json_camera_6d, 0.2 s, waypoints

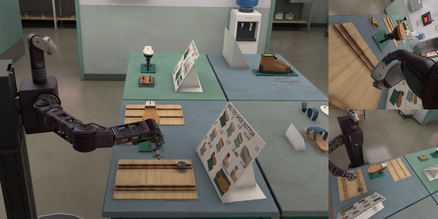R -29 190 1651, 27 86 43, -10 -42 90, 53, tips 12 7 104, 20 72 105, 5 72 105, -9 35 47, -18 35 43. Base. Camera 970, 2 -91 -41
{"arm": {"position": [-0.029, 0.190, 1.651], "rotation": [-0.957, 0.289, 0.030, -0.098, -0.416, 0.904], "gripper": 0.053, "thumb": [0.012, 0.007, 0.104], "index": [0.020, 0.072, 0.105], "middle": [0.005, 0.072, 0.105], "ring": [-0.009, 0.035, 0.047], "little": [-0.018, 0.035, 0.043]}, "base": [0.000, 0.000, 0.000]}

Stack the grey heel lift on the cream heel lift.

{"arm": {"position": [-0.043, 0.070, 1.745], "rotation": [-0.955, 0.294, 0.023, -0.107, -0.419, 0.902], "gripper": 0.038, "thumb": [0.013, 0.016, 0.104], "index": [0.020, 0.068, 0.105], "middle": [0.005, 0.068, 0.105], "ring": [-0.008, 0.035, 0.047], "little": [-0.017, 0.034, 0.043]}, "base": [0.000, -0.001, 0.000]}
